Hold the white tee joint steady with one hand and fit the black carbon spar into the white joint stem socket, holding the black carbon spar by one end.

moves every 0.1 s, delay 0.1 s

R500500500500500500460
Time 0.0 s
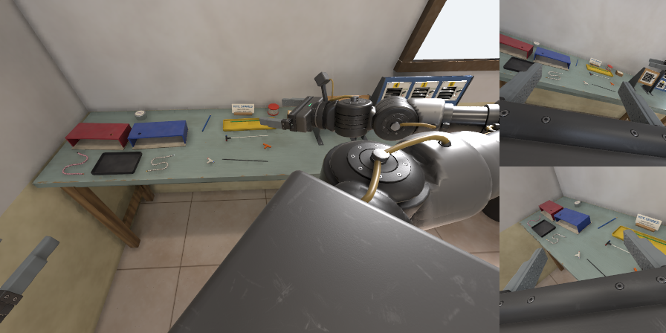C548 R516585380423529557559499580110e625548313 L409580283511507599598484490110e386613165

R499506503499498498460
R497515507498495495460
R495526512497492491468
R494535516496489488500
R494540518495487487500
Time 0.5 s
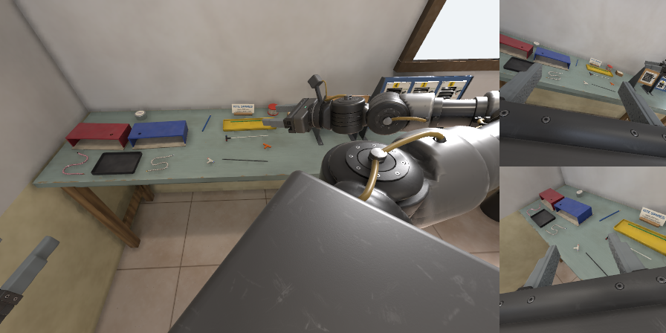C548 R515594384422539548551496586065e622546321 L409580283511507599598484490110e386613165

R494542518494487486500
R494542518494487486500
R494542518495487485500
R495541518495487486500e475505538
R495540518495487486500e472507538
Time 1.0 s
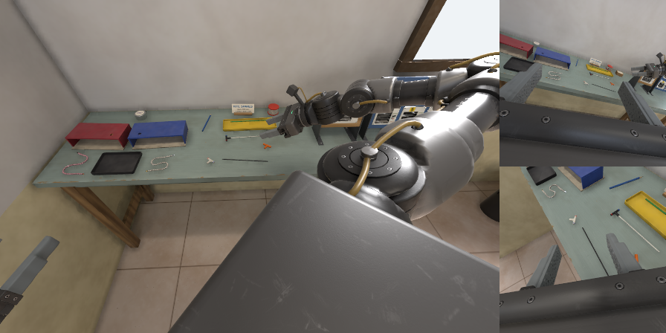C548 R512614392425561526529495596065e610545341 L409580283511507599598484490110e386613165

R496537518495487486500e471509536
R496535517495487485500
R497526515495489487500
R497514511496491489500
R499504506498495493500
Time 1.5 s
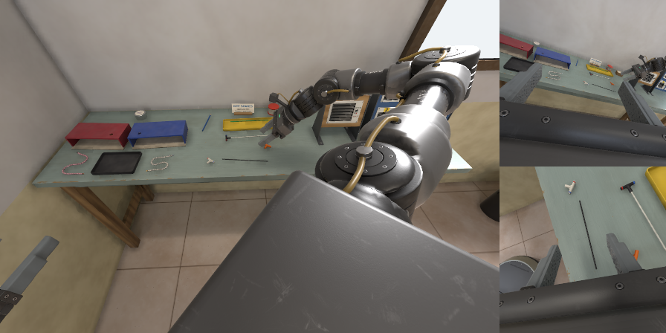C548 R510629400437577506509500600065e597549356 L409580283511507599598484490110e386612165

R500500502
hold
R500500500500500500500
hold
hold
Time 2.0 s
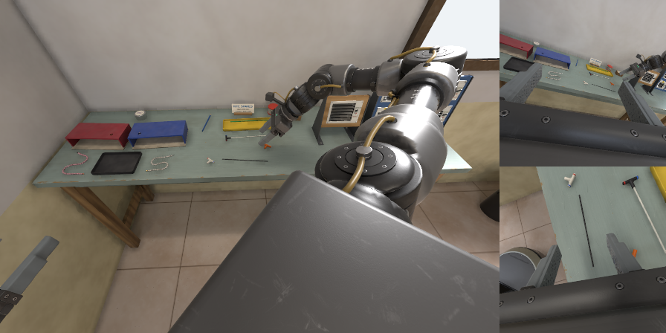C548 R510629401439579504507500600065e595549357 L409580283511507599598484490110e386612165

R500510500500500500460
R501522500
R501536500
R501543501
R501547501
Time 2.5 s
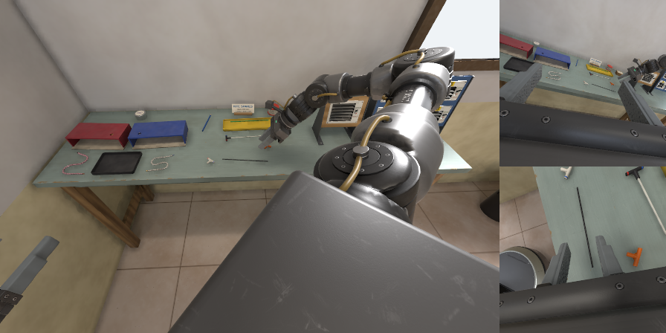C548 R510641401439579504506500600025e591552361 L409580283511507599598484490110e386612165

R501546501
R501541500
R501534500
R501523500
R500513500
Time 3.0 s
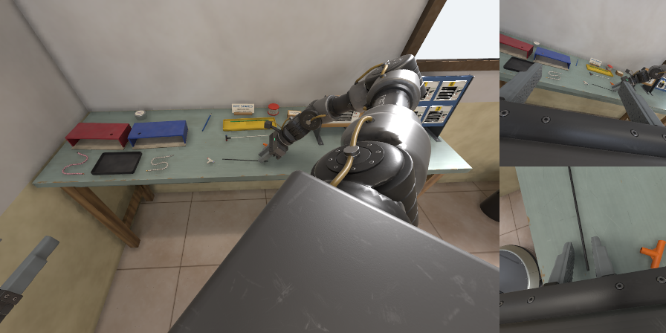C548 R511660401439579504506500600025e584559365 L409580283511507599598484490110e386612165

R501506500
R500503500500500500474
hold
hold
hold
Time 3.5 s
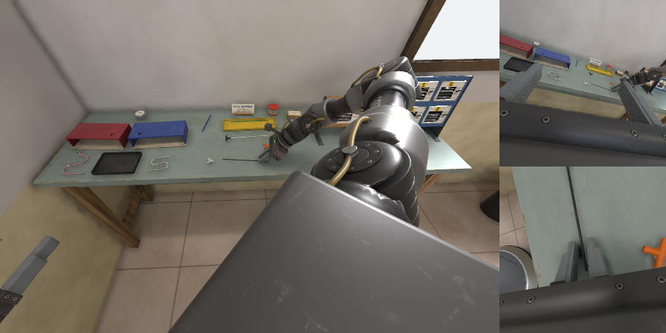C548 R511661402438579504507500600003e583559366 L409580283511507599598484490110e386613166

hold
hold
R499495499 L498508506498503502460
R497487499 L497517513495505503460
R488478495500497500500 L494527519493508505460
R478476489500494500500 L493532522492510507460
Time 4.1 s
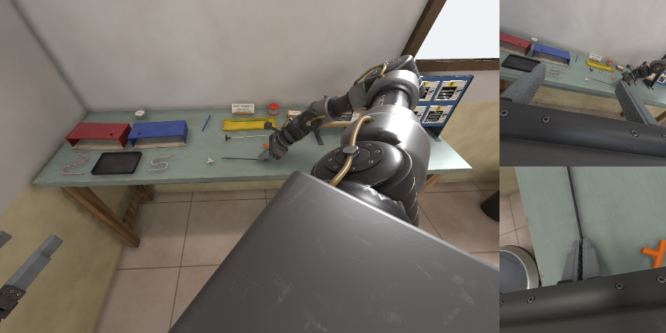C548 R509657401439579503506500600003e585557365 L408586287517513598598487485086e385612168

R466479482500491500500 L492536523491511508460
R457485478500489500500 L492537524490511507460
R452490475500488500500 L492537524490511507469
R450491474499487500500 L492536524490511507500
R450491474499487500500e469507515 L492535523490511508500
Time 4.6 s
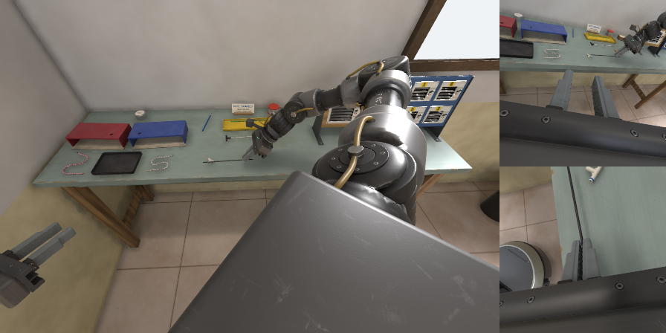C548 R489649390439579492488500599003e578560368 L404604299532530590595495468026e381608180

R450491474500487500500e466505515 L492535522490511508500
R450492474500487500500 L492535522491511508500
R450492474500487500500 L492536522490511507500
R449491474500487500500 L491536523490510507500
R451492474500487500500 L491536523490510508500
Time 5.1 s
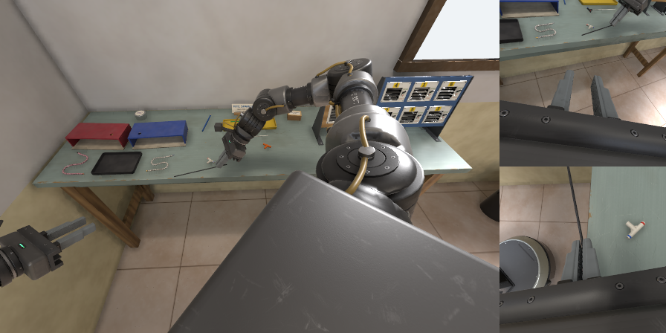C548 R465645378442579479466500594003e559563376 L400621310543548576587500451026e378601198

R451492474500487500500 L491536523491511508500
R451492474500487500500 L491534522491511508500
R450493474500488500500 L491533522490510508500
R451496474500487500500 L491531522490510508500
R452503474500487500500 L492527521490511507500
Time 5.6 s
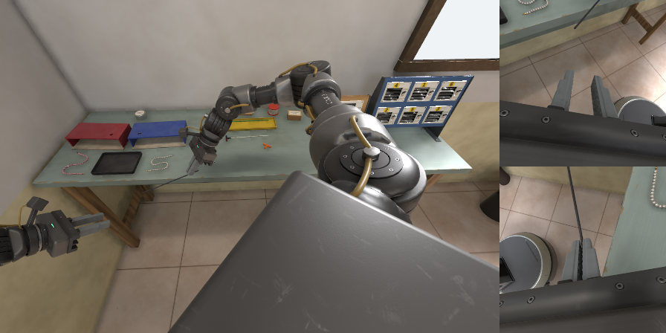C548 R440642365448579467446500584003e535565379 L396638321549565559576502435026e380588222

R455511477500488501500 L493521518490511507500
R465517481500490501500 L495514514491509506500e538459567
R477518487500493500500 L493504511494505506500e538469552
R489511493501496500500 L493498506497502504500
R495504497 L496497502
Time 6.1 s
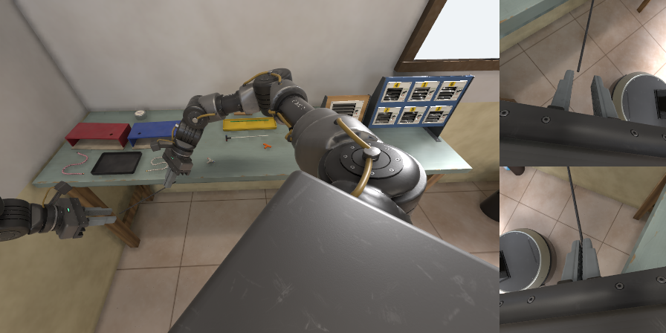C548 R425649356454579459434500575003e515569376 L393644328549575544567500426026e396572249

hold
L499500500500500501500
hold
hold
hold
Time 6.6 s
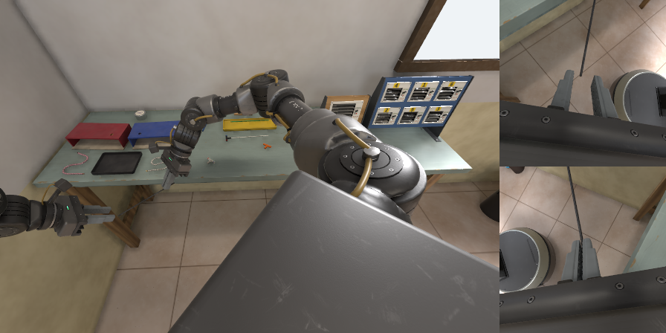C548 R425649357454579459434500575003e515570376 L393644328549576544567500425026e396571250

L500500499
L501502500
L505509504
L511516509e510509506
Re500497501 L514521512e512511507
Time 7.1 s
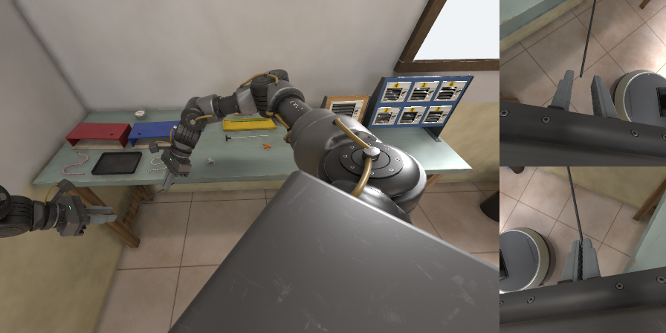C548 R425649357454579459434500575003e515570376 L394647329549576544567500425026e399573251

L513520512e512511507
L508513508
hold
hold
L500500500500499500474
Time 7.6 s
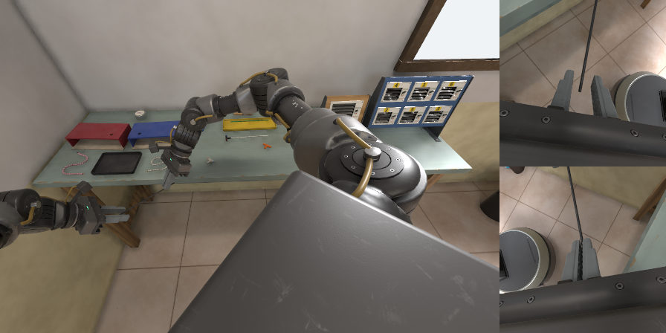C548 R425649357454579459434500575003e515569376 L398652333549576544567500425026e402576253

L500500500
hold
hold
hold
hold
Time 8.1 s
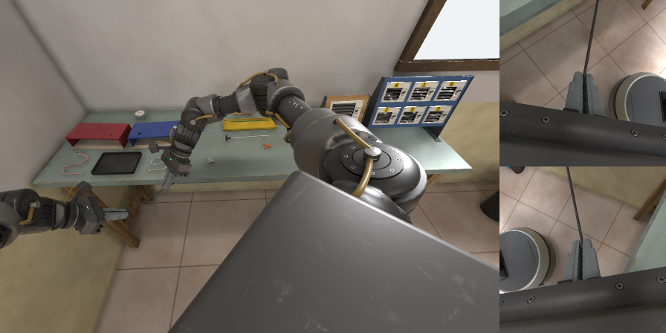C548 R425649357454579459434500575003e515569376 L398652333549576544567500426003e402576253

hold
hold
R500500500500500500521
hold
hold
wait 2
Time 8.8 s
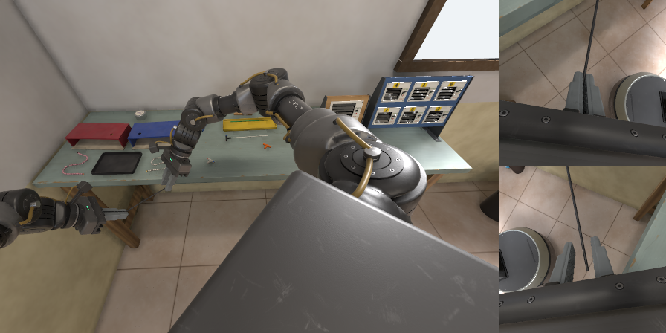C548 R425649357454579459434500575024e515569376 L398652333549576544567500426003e402576253

hold
R502496501500500500510
R505490503
R510485510499500500526
R517484519499498500500
R523487529500497500500
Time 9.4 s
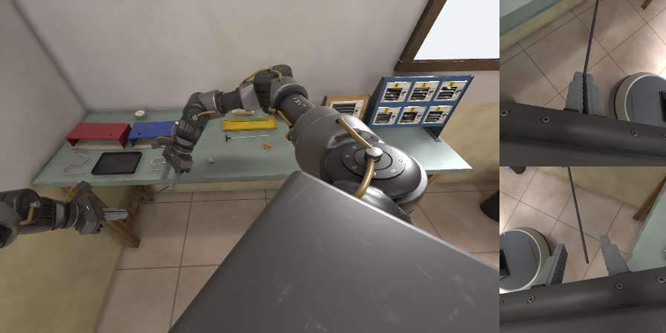C548 R428644361454578458433500574060e518566377 L398652333549576544567500426003e402576253

R527493536500495501500
R530498541499494501500
R532500544499493501500
R533502546499493500500
R533503546499493500500
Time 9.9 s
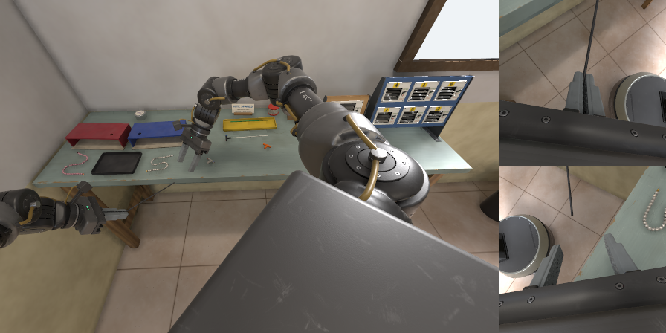C548 R443643381457577453426500567060e522561378 L398652333548576544567500426003e402576253

R532508544499494500500
R530514543499494501500e471505494
R525519536500494500500
R518522525
R509519512501497500500
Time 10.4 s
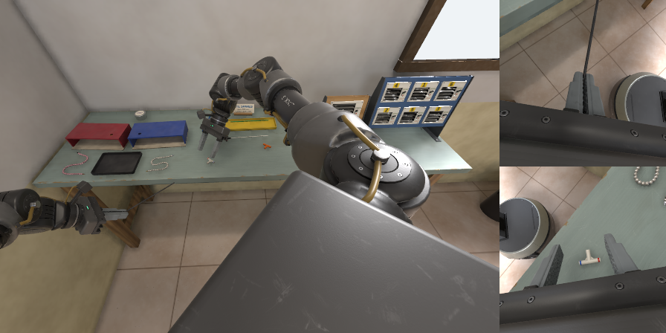C548 R457649400461576448420500560060e509566375 L398652333548576544567500426003e402576253

R504512504500499500500
hold
hold
hold
R498510499501503500500
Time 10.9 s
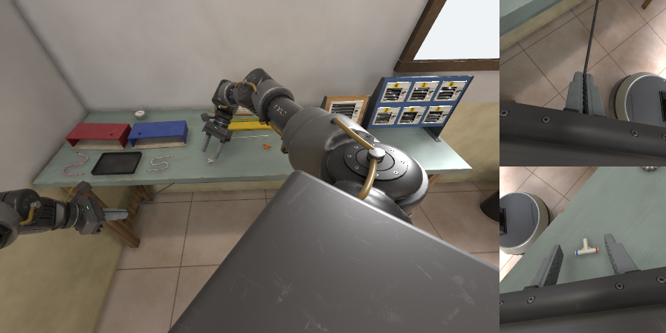C548 R458652401462576448419500559060e507569374 L398652333549576544567500426003e402576253

R497520498501505500500
R499524498
R500518500500502500500
R499510500500501500500
R499504499
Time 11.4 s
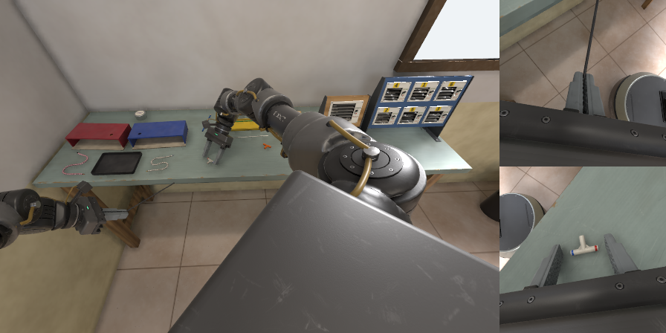C548 R457661400459577450422500563060e507576372 L398652333548576544567500426003e402576253

hold
R501500500500500500460
R500500500500500500460
R500500500500500500460
R499500500500500500460
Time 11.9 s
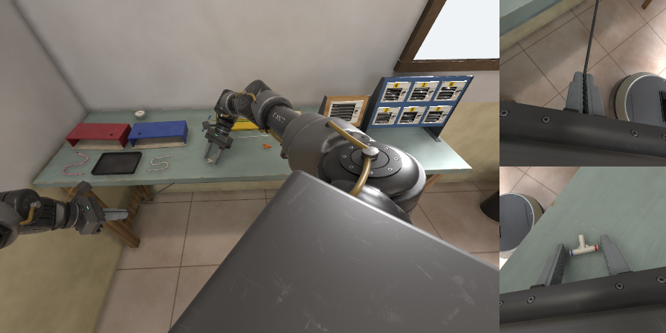C548 R457661400459577450422500563039e507576372 L398652333548576544567500426003e402576253

R500500500500500500490
R500500499500500500490
R500500499500500500490
hold
R500500500
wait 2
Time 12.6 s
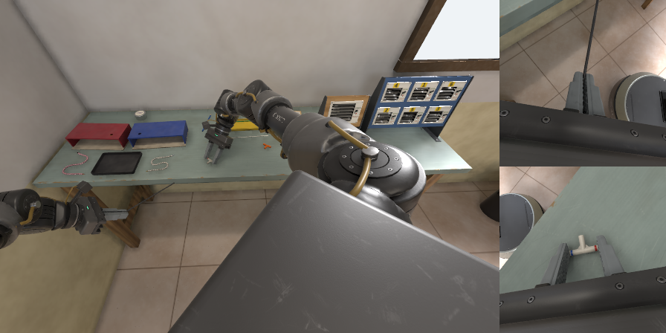C548 R457661400459577450422500563040e507576373 L398652333549576544567500426003e402576253

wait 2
R499487497 L501500500
R496476492500502500500 L502500501e497500498
R487474477500504500500 L503500502e495499498
R478482459500506500500 L503499502e496499497
R471487449500507500500 L503499503e498499498
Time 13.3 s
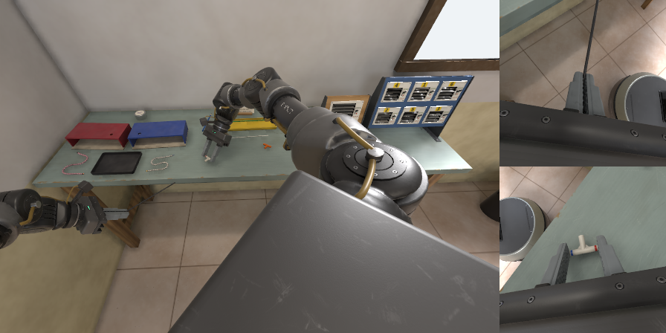C548 R454654394458577452425500566040e518566377 L399652333549576544567500426003e401576252

R470490448500508500500e530498504 L503500503e498499499
R472492452500508500500 L503501503e499500499
R474494456499507501500 L503500503e498499499
R481496469 L503500502
R488499482 L502500502
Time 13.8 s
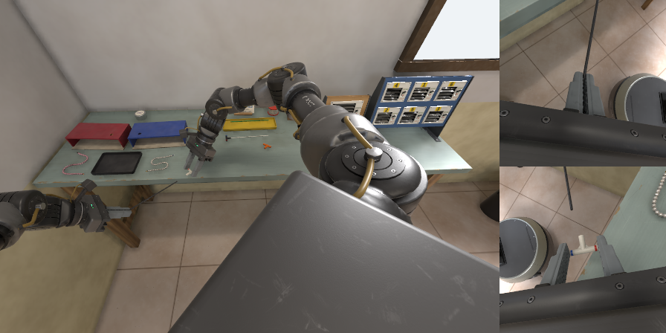C548 R440650371452577457433500575040e527567378 L400652335549576544567500426003e400575252

R494500493500501500500
L501500501
hold
hold
hold
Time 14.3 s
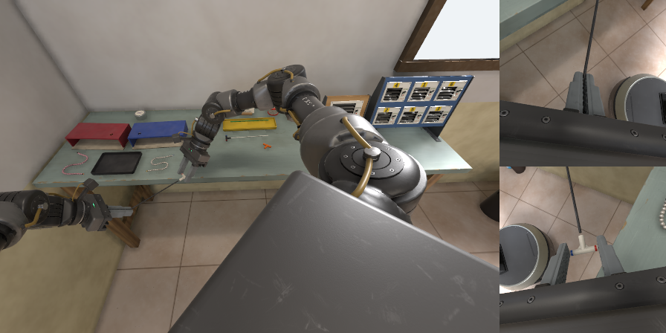C548 R438649368451577458434500575040e526568378 L401652335549576544567500426003e401575252

hold
L501500501
hold
L502500501
L501499501
hold
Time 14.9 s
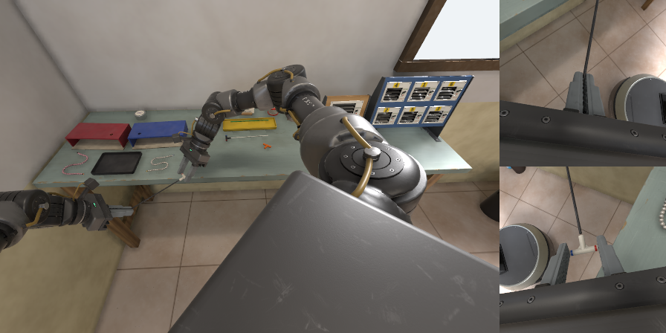C548 R438649368451577458434500575040e526568378 L401652336549576544567500426003e401575253

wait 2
L500500500
L501501500
L502501501
L502500501
L502499502
L502499502
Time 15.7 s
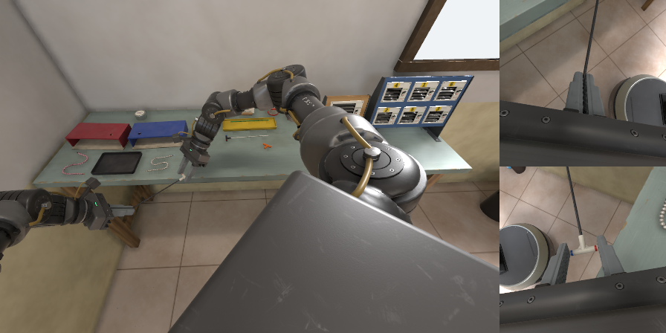C548 R438649368451577458434500575040e526567378 L402652336548576544567500426003e402576253

L502500501
hold
hold
hold
L502500503502501502500
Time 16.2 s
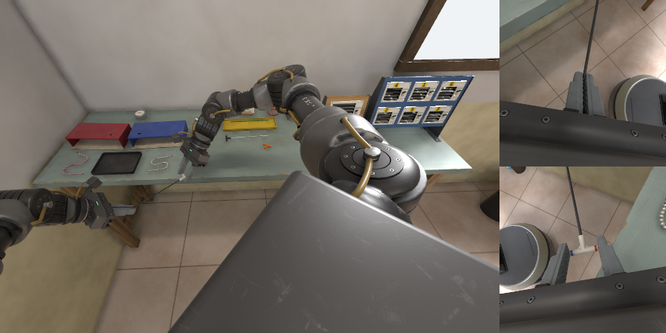C548 R438649369451577458434500575040e526568378 L403652337548576544567500426003e402576253

L505501507503501503500
L507502508499501499500e516503511
L508502507495500495500e533510519
L506501506497500497500e524507514
L507499506502500502500
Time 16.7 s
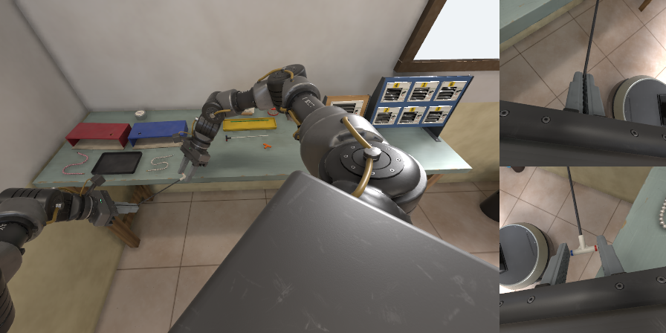C548 R438649369452577458434500575040e526567378 L404653339550576542566497425003e409578257

R498499497 L506498504
L505498503
L504499502500500499500
hold
hold
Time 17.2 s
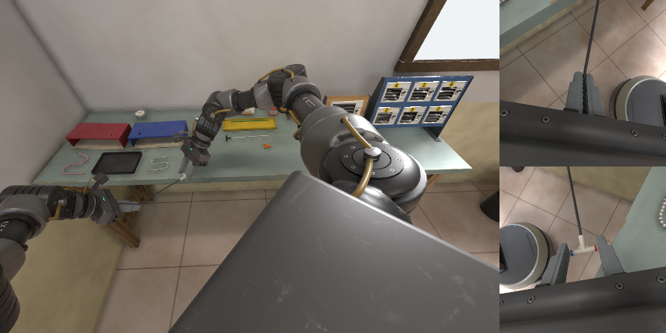C548 R439649369452577458434500575040e526567378 L405653340548576543566500425003e409577257

hold
hold
L501499499e495499497
L499499497e490498494
L497499497e488497493
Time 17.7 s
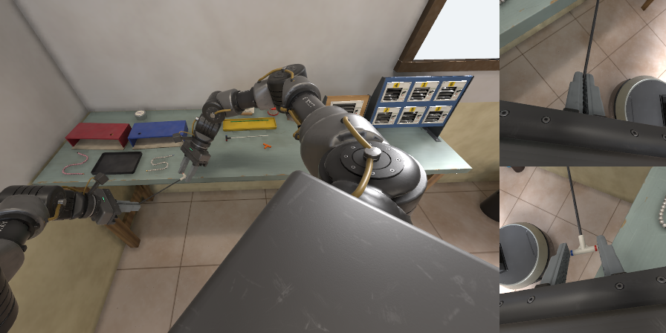C548 R438649369452577458434500575040e526567378 L405653340548576543566500425003e407576256

L496499497e489497494
Le493498496
hold
L499499499500500500500
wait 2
L500499500
